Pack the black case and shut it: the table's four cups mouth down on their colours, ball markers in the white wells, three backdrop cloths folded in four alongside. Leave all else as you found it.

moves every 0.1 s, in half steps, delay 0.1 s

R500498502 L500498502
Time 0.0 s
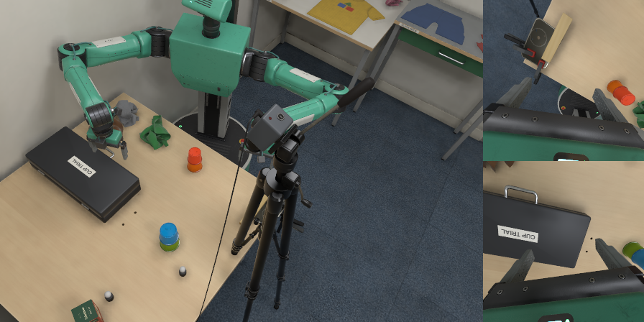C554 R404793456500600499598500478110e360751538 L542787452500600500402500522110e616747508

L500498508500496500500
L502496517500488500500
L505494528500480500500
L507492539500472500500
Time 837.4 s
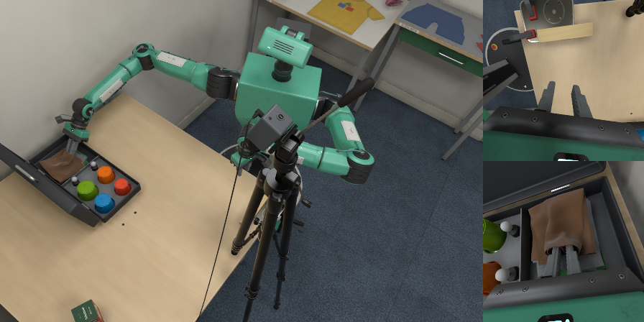C554 R345842486468570436419514557011e418788595 L531799449500600500424501435030e621742424

R499494496492502515500
R499496498493502513500
R500496498494500509500
hold
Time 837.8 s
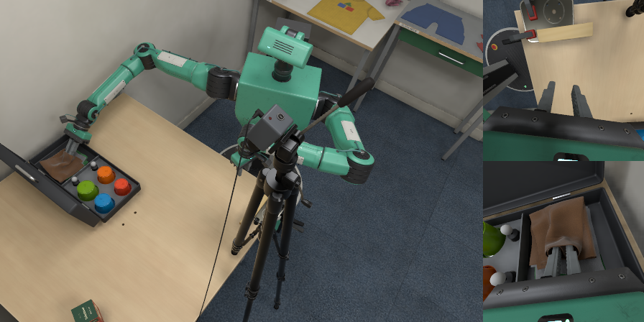C554 R344842485460563433418509557011e419789596 L531799449500600500424501435030e621742424

hold
R502496499500500502500
hold
R502498500500500500509
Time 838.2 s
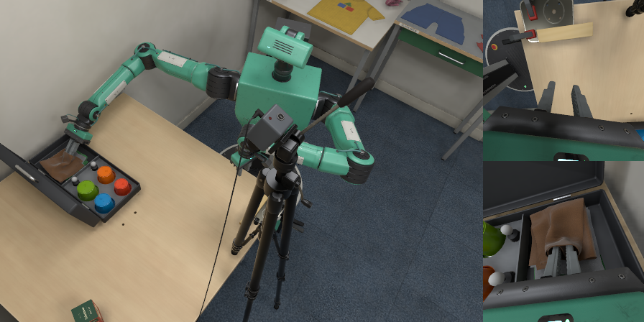C554 R344842484460562432418508557011e419789597 L531799449500600500424501435030e621742424

R501498502500500500500
R504498501501500502511
hold
R504496499501500502507e499504498
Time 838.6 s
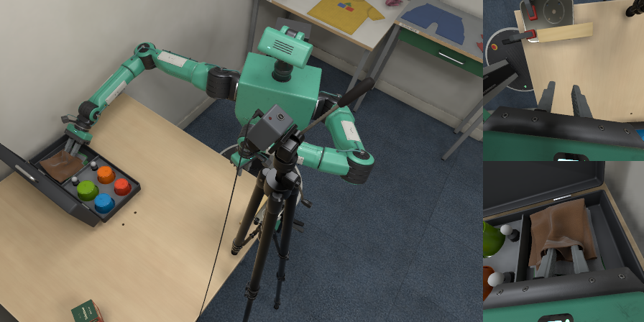C554 R345842484459562433418507557027e419789597 L531799449500600500424501435030e621742424

hold
R504498501501500502508
R504498501
R504498501501500504507
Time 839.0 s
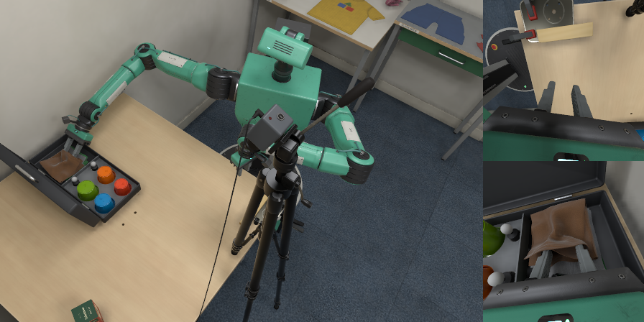C554 R345842484458562433418506557042e419789597 L531799449500600500424501436030e621742424

R504498499
R504498499500500502508
R504498499500502502500
R504498501501502502507
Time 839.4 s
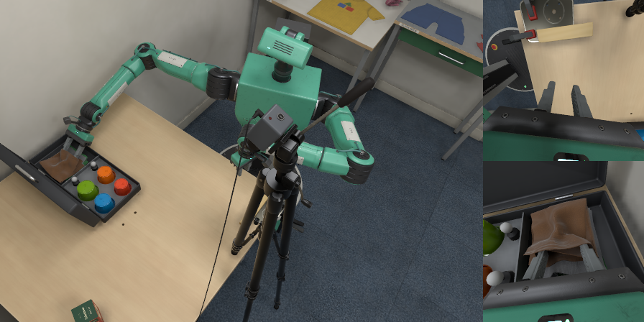C554 R345842484457561434418504557057e419789597 L531799449500600500424501435030e621742424

R504498501501500502500
R504496501501500502508
R504498499501500502500
hold
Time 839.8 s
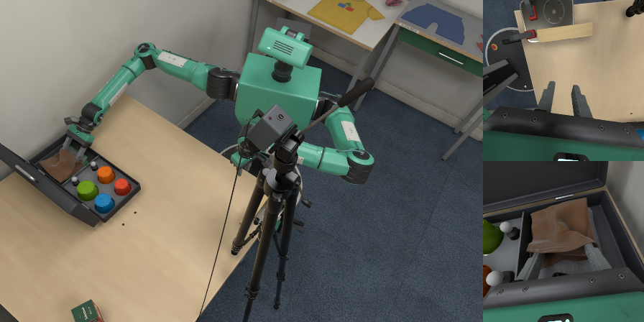C554 R346842484456561435418502557072e419789597 L531799449500600500424501435030e621742424

hold
hold
R504496501500500502504
R504496501500500502507
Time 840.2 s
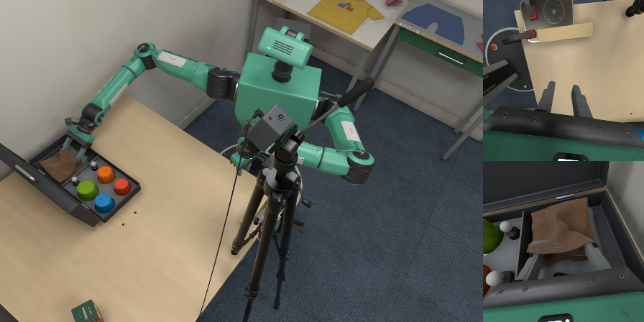C554 R346843483455561435418501557076e419789597 L531799449500600500424501435030e621742424

R506498500
R506498500502500500504
R506498500
R504496499501500502504
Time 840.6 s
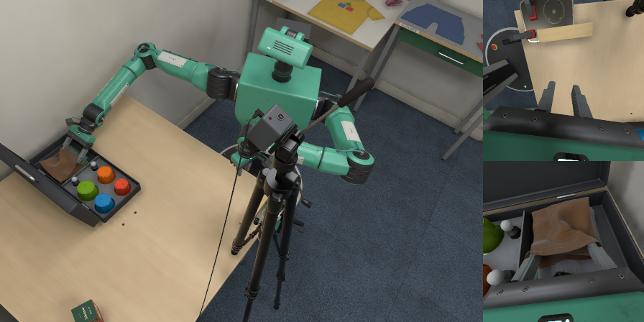C554 R347843483455562435418501557083e419789597 L531799449500600500424501435030e621742424

R504498499
R506498500500500502504
R506498500
R504498499502500500503
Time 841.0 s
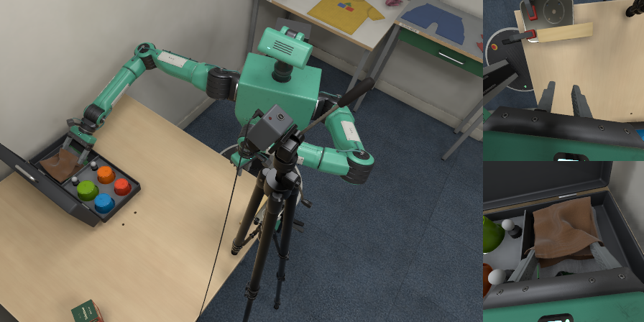C554 R347843483454561435418500557091e419789597 L531799449500600500424501435030e621742424

R504498499
R506496500501500502504
hold
R506498500
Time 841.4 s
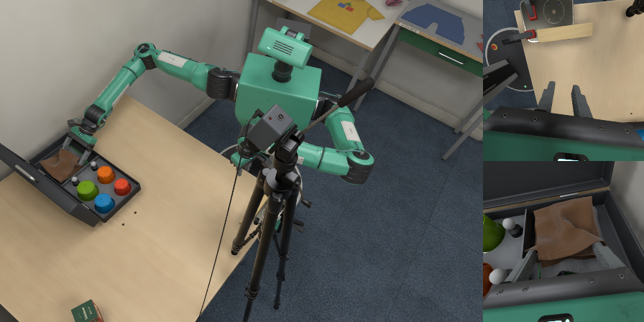C554 R348843483454561436418498557098e419789597 L531799449500600500424501435030e621742424

R504498499
hold
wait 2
R503496503
R505496505
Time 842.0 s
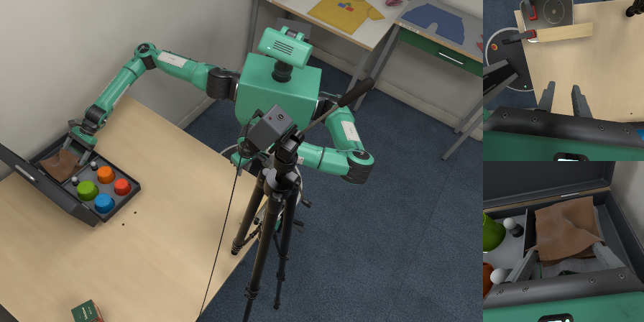C554 R348843482454561436418498557098e419789597 L531799449500600500424501435030e621742424

R506494508
R508492510
R508492510
R508492510
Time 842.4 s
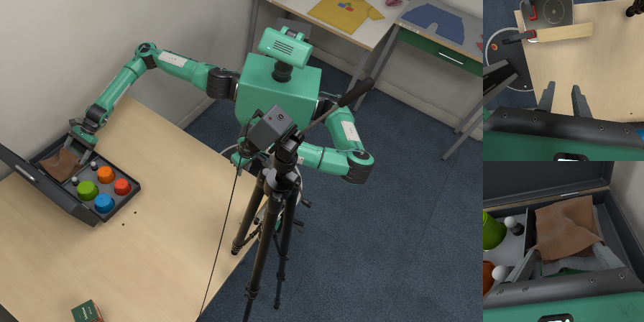C554 R349842484454561436418498557098e420790599 L531799449500600500424501436030e621742424

R510492511
R509490513e508506510
R509488513e508506510
R509486513e508504510
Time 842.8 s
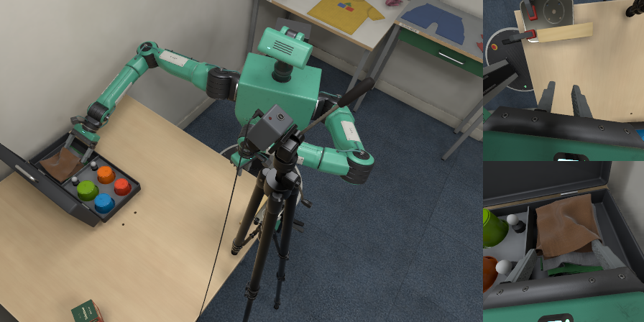C554 R351841486454561436418498557098e422791601 L531799449500600500424501435030e621742424

R512484511502498500500e508502510
R512480511503494503491e504494507
R512474511511488507500e502486507
R514468512518482509493
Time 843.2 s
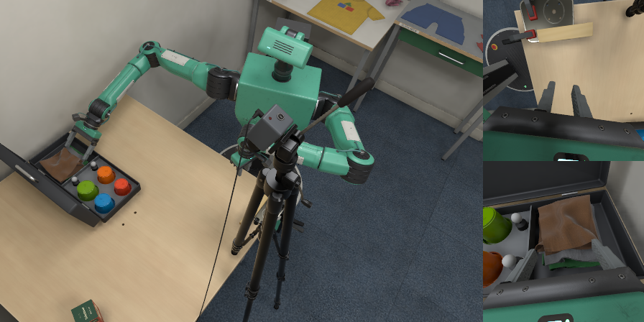C554 R353838488455562436417496555089e424790604 L531799449500600500424501435030e621742424

R514464510522478510500
R514462510524478510492
R512462511524478510500
R512462511524478510496
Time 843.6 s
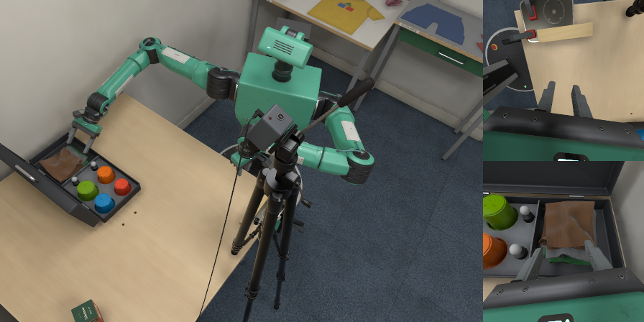C554 R355831490459569440410481540074e423785604 L531799449500600500424501435030e621742424

R510468509518482509500
R509474506513486507500
R505486503507492504500
hold
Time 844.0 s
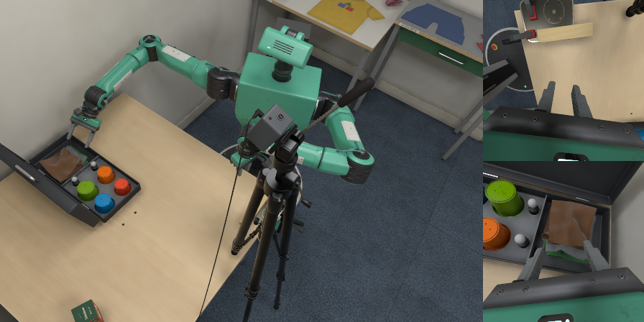C554 R357825492462574444408472526070e423783604 L531799449500600500424501436030e621742424

hold
hold
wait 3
R500498502
Re497506495
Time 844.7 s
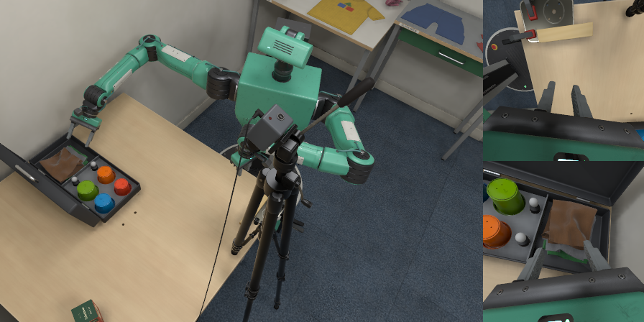C554 R356825492462574445407472526070e423783604 L531799449500600500424501436030e621742424

hold
hold
hold
R502484492503496505497
